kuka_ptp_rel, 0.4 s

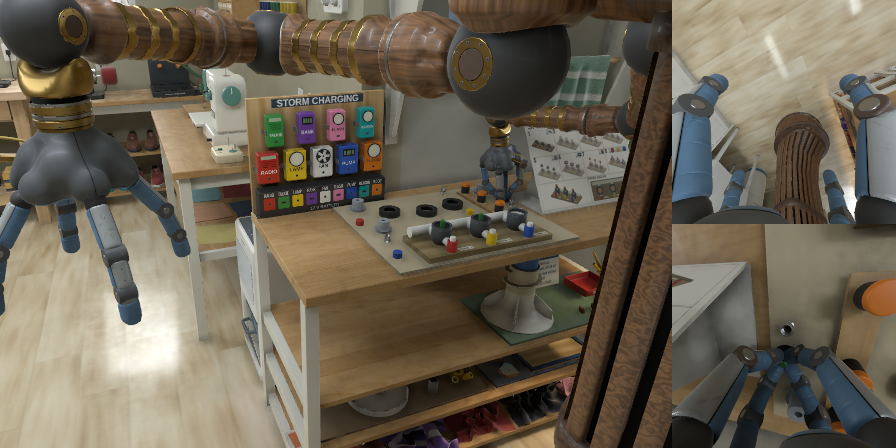R joints 77 62 -89 77 50 -90 -24, 601 -710 33, -8 -21 -97, 90 41 -16, 7, tips 0 -13 179, 13 0 178, 0 13 178, -14 0 179. L joints -5 88 84 123 -92 -96 61, 376 623 327, -1 0 -100, 100 -1 -1, 195, tips 0 110 179, 110 0 179, 0 -110 179, -110 0 179. Torso joints 376. Camera -231 768 639, 68 -60 -41, -66 -75 0

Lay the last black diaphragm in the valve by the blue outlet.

R: PTP_REL {A1 0.63, A2 0.63, A3 0.03, A4 1.79, A5 0.55, A6 -1.12, A7 0.68}
R: GRIP(0.0)
R: SET_index({index_x 1.0, index_y 0.0, index_z 1.0})
L: PTP_REL {A1 0.07, A2 -0.01, A3 0.04, A4 0.00, A5 0.04, A6 0.01, A7 -0.07}
